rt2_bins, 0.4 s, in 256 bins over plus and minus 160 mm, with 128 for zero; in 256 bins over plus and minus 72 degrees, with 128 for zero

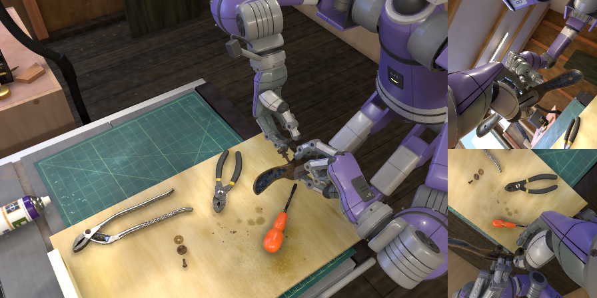R 506 102 1066, -1 94 -34, 10 -34 -93, 22, tips 15 29 124, 24 65 126, 6 65 125, -10 40 66. L 521 164 1052, 26 -84 -49, 25 54 -80, 25, tips 16 -29 124, 24 -68 125, 6 -70 125, -10 -43 55. Camera 892 459 1618, -37 -55 -75, -84 55 1

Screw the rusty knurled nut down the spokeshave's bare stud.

0 129 128 127 113 49 165 198 128 128 128 128 128 128 128 128 128 128 128 128 128 128 128 128 128 128 229 128 128 128 128 128 128 128 128 128 128 128 128
